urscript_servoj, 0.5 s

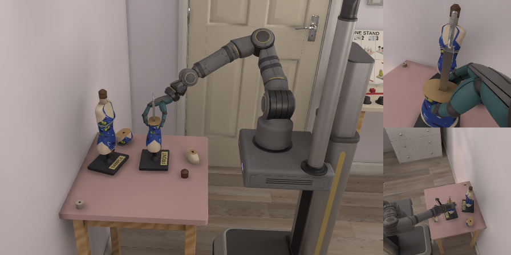R joints 85 51 82 121 -39 16 28, 504 8 908, 6 60 -80, 99 -10 0, 38, tips 13 11 105, 20 61 106, 5 62 105. Torso joints 482. Base. Camera 343 1286 1627, 1 -87 -50, -100 -3 3
servoj([1.4844, 0.8979, 1.4282, 2.1047, -0.6810, 0.2839, 0.4926])
rq_move(134)
set_thumb([0.013, 0.011, 0.105])
set_index([0.020, 0.061, 0.106])
set_middle([0.005, 0.062, 0.105])
set_torso([0.482])
set_base([0.000, 0.000, 0.0000])

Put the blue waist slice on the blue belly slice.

servoj([1.5137, 0.9615, 1.4591, 2.0711, -0.6778, 0.3544, 0.4389])
rq_move(96)
set_thumb([0.012, 0.004, 0.105])
set_index([0.020, 0.071, 0.106])
set_middle([0.005, 0.071, 0.105])
